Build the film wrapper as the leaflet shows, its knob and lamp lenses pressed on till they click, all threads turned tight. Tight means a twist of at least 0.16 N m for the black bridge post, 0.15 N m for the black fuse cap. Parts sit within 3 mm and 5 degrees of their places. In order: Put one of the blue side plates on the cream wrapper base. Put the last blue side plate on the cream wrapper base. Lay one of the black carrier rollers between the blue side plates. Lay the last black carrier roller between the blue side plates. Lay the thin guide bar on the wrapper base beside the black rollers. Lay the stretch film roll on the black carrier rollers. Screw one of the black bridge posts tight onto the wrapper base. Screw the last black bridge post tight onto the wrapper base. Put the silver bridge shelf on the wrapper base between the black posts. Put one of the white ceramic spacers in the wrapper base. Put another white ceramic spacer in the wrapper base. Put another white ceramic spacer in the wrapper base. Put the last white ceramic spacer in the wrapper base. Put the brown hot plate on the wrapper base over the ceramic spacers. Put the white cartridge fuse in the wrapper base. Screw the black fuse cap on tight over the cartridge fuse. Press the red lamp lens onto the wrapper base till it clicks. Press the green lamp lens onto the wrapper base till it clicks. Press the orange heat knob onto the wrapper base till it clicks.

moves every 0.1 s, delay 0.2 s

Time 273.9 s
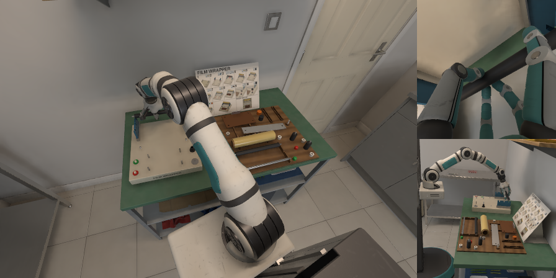C550 R425668440490591540479459589020t500480646i589471645m510514646r489514646l411471645e485569339

hold
R501498499
hold
R501499499
R502501499
R502503499
R501503499
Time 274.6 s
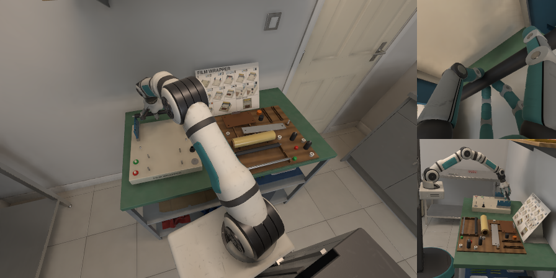C550 R425668440490591540479459589020t500480646i589471645m510514646r489514646l411471645e485569339

R501503499t500520488m497484492r503486493
R501503499
R502503499
R502503500
R502503500
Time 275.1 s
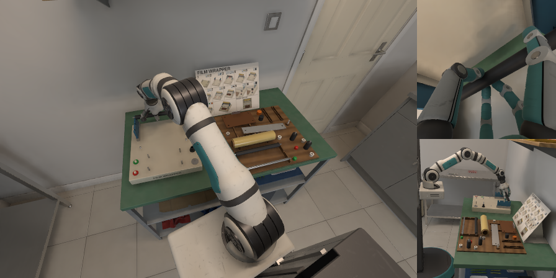C550 R425671440490591540479459589020t500480646i589471645m510514646r489514646l411471645e485570340

R501503499
R501503499
R501503499
hold
R502500499
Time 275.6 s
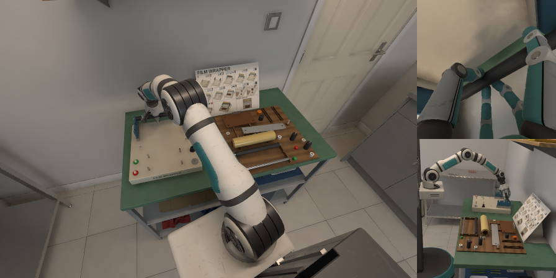C550 R425674440490591540479459589020t500480646i589471645m510514646r489514646l411471645e484571340

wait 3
Rt500511495m498492497r501493497
R501499499t500499500m500499500r500499500
Rm501500500r499500500
Rm501500500r499500500
Rt500500499m501500499r499500499
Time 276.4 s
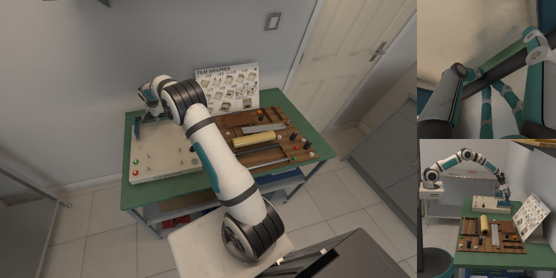C550 R425674440490591540479459589023t500479647i589471645m511515647r489515646l411471645e484571341

Rt500499499m501501499r499501499
Rt500497499m503502499r498502499
Rt500497500r497502500
Rt500499500
Rt500501500r499500500
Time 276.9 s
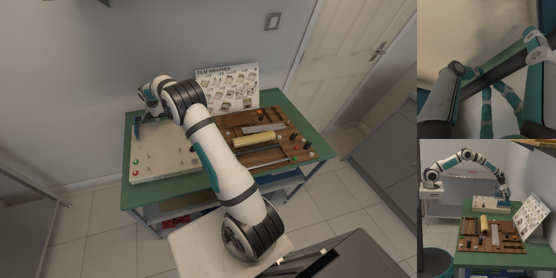C550 R425674440491591540479459589028t500476645i589471645m512517646r488517645l411471645e484571340

Ri506498497m501501500r500501500l494498497
Rt500500501i511497494m501502501l489497494
Ri514495491r500501501l487496492
Ri514495490l487496491
R502497499i512496491r499501501l488496491
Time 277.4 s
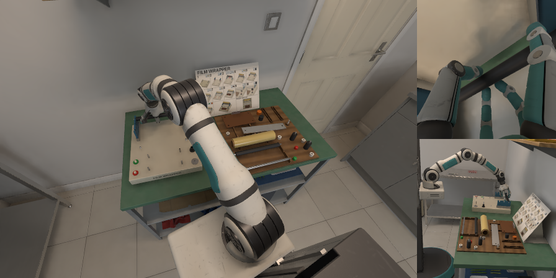C550 R425674440490591540479459589031t500476646i596469641m514519646r486519646l403469642e484571340

R503488493i509497493l491497492
R505479485t500499500m500501500r499501500l494498495
R508480473499500500500i503499498
R512487462l498499498
R520494457498500499500t500499500i501500499
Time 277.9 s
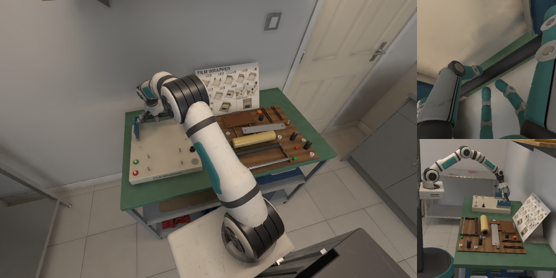C550 R426669436490591540479459589033t500476647i611464630m514520647r485520647l388464630e486567338

R528497458
R539499468498500499500
R548499480498499499500
R553500488497500500500l497499498
R553499490498500500500
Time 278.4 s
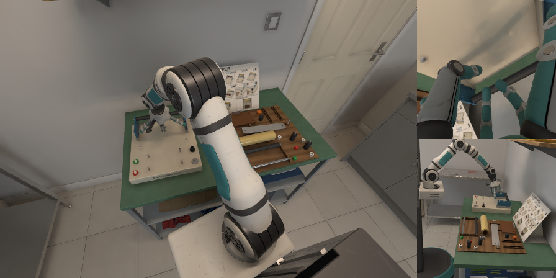C550 R440667417491592538478461590034t500474647i613463629m515520647r485520647l391464632e493551326

R553499490498500499500l497499497
R553499490498500499500
R554499491498500499500
R554499491498500499500
R553499491498500499500
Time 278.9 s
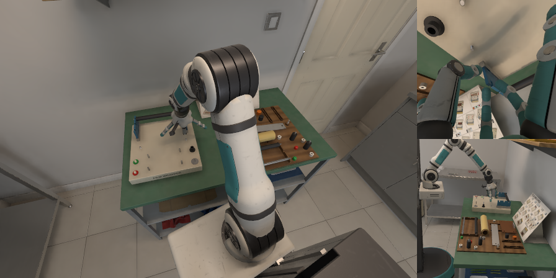C550 R468667411491593534478464591034t500474647i613463629m515520647r485520647l388463629e506543320

R553499491
R553499491498500499500
R553499490
R553499490498500499500
R553499490
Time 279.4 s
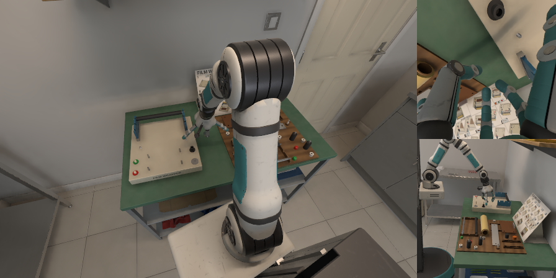C550 R496667407492595531477468592034t500474647i613463629m515520647r485520647l387463629e518538315

R553500491498500500500
R553499491
R553499490498499499500
R553500490
R553502490499500499500
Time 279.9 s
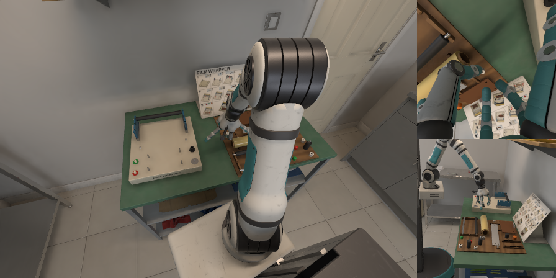C550 R524667402492595529476470592034t500474647i613463629m515520647r485520647l387463629e527536311

R552505490498500499500
R550512490498500499500
R547519490498500499500
R543526489498500499500
R537530490
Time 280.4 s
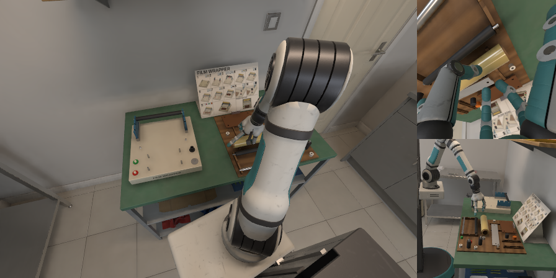C550 R551671397492596526475473593034t500474647i613463629m515520647r485520647l387463629e536536312

R528528492499500498500
R518522494
R509512496
hold
R500499499500500500500
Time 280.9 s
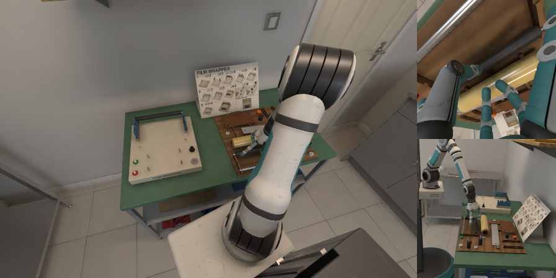C550 R566684393494597524475475594034t500474647i613463629m515520647r485520647l387463629e545542321

hold
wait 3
R499500499
R498500499
hold
hold
